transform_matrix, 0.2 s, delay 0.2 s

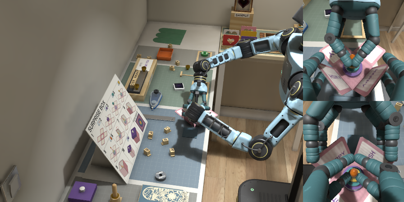R 492 1 70, 2 74 -67, 100 -1 2, 0, tips 19 -5 130, 19 8 131, -19 11 129, -19 -11 131. L 490 29 81, 1 -82 -57, -100 -1 0, 96, tips 19 56 131, 19 -56 131, -19 -56 130, -19 56 130. Base. Camera 423 1580 1208, 15 -81 -57, -98 -18 0
right matrix: -0.007 1.000 0.016 0.492 0.668 -0.007 0.744 0.001 0.744 0.016 -0.668 0.070; gripper: 0.000; thumb: 0.019 -0.005 0.130; index: 0.019 0.008 0.131; middle: -0.019 0.011 0.129; ring: -0.019 -0.011 0.131
left matrix: 0.008 -1.000 0.008 0.490 -0.574 -0.011 -0.819 0.029 0.819 0.001 -0.574 0.081; gripper: 0.096; thumb: 0.019 0.056 0.131; index: 0.019 -0.056 0.131; middle: -0.019 -0.056 0.130; ring: -0.019 0.056 0.130
base: 0.000 0.000 0.000

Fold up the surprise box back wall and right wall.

right matrix: 0.000 1.000 0.009 0.491 0.667 -0.007 0.745 0.002 0.745 0.006 -0.667 0.064; thumb: 0.019 -0.003 0.130; index: 0.019 0.005 0.129; middle: -0.019 0.009 0.129; ring: -0.019 -0.006 0.129
left matrix: 0.009 -1.000 0.008 0.491 -0.571 -0.012 -0.821 0.024 0.821 0.002 -0.572 0.082; middle: -0.019 -0.056 0.131; ring: -0.019 0.056 0.131
